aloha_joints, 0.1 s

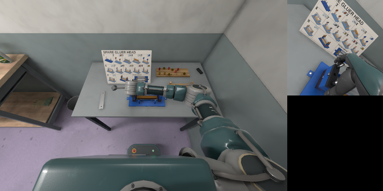R joints 57 17 -88 96 21 -80 84, 517 79 120, 0 0 -100, 100 1 0, 88, tips 14 -5 125, 24 98 125, 6 98 125, -10 40 66, -21 39 59. Torso joints 830. Base. Head 0 60. Camera 121 -2 734, 50 0 -86, 0 -100 0
[0.997, 0.299, -1.543, 1.682, 0.360, -1.401, 1.474, 0.92, 0.014, -0.005, 0.125, 0.024, 0.098, 0.125, 0.006, 0.098, 0.125, -0.010, 0.040, 0.066, -0.021, 0.039, 0.059, 0.830, 0.000, 0.000, 0.000, -0.001, 1.040]

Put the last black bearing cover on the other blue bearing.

[1.002, 0.300, -1.538, 1.691, 0.366, -1.410, 1.472, 0.91, 0.015, -0.005, 0.125, 0.024, 0.098, 0.125, 0.006, 0.098, 0.125, -0.010, 0.040, 0.066, -0.021, 0.039, 0.060, 0.830, 0.000, 0.000, 0.000, -0.002, 1.040]
